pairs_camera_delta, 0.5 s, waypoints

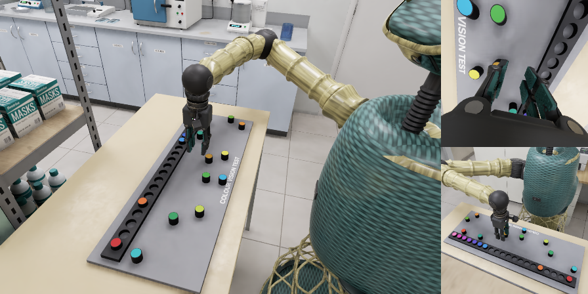R -74 -6 918, -4 79 61, -97 -18 17, 36. Camera 1486, 4 -80 -60

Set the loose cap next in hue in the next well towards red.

position x=+80 y=+70 z=-78 rotation rx=-0.2 ry=+0.1 rz=-0.3
